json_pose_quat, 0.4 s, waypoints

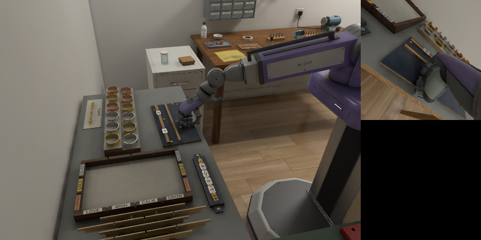R 646 -65 6, 1 0 -100, 100 10 1, 3, tips 17 32 104, 18 64 105, 7 36 87, -9 31 78, -18 33 70. Base. Camera 808 822 652, -12 -82 -56, -99 15 -1
{"arm": {"position": [0.646, -0.065, 0.006], "rotation": [0.001, 0.671, 0.741, 0.002], "gripper": 0.003, "thumb": [0.017, 0.032, 0.104], "index": [0.018, 0.064, 0.105], "middle": [0.007, 0.036, 0.087], "ring": [-0.009, 0.031, 0.078], "little": [-0.018, 0.033, 0.070]}, "base": [0.000, 0.000, 0.000]}

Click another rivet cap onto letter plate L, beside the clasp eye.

{"arm": {"position": [0.646, -0.065, 0.005], "gripper": 0.000, "thumb": [0.017, 0.037, 0.104], "index": [0.019, 0.059, 0.104], "middle": [0.006, 0.036, 0.087]}, "base": [-0.001, -0.001, 0.000]}
